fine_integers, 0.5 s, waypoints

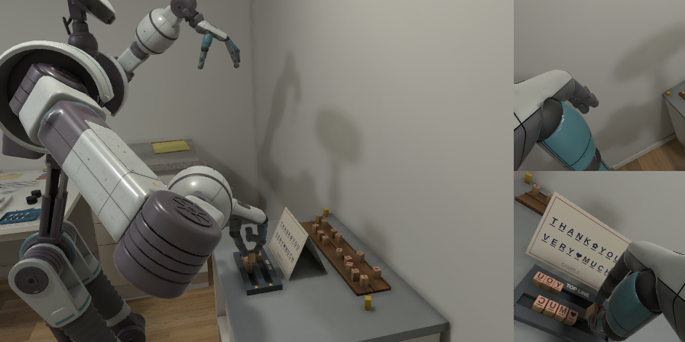R 459 -158 92, 3 -1 -100, 100 -7 3, 4, tips 21 40 153, 24 73 155, 9 55 79. L 480 462 584, 0 0 -100, -100 0 0, 119, tips 21 14 152, 30 -130 154, 6 -130 154. Base. Camera 278 -1092 619, 20 93 -30, 97 -22 -3
45873,-15834,9202,22829,21195,271,350,2103,4016,15302,2413,7277,15477,879,5536,7883,47967,46189,58416,22179,-22221,58,11900,2137,1352,15193,2992,-12958,15360,575,-13010,15448,0,0,0

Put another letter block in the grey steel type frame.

45483,-15744,8002,22888,21253,267,0,2285,5133,14989,2599,6082,15090,878,5544,7882,47927,46198,58359,22212,-22218,18,11900,2137,1352,15193,2992,-12959,15360,575,-13010,15448,8,23,-1
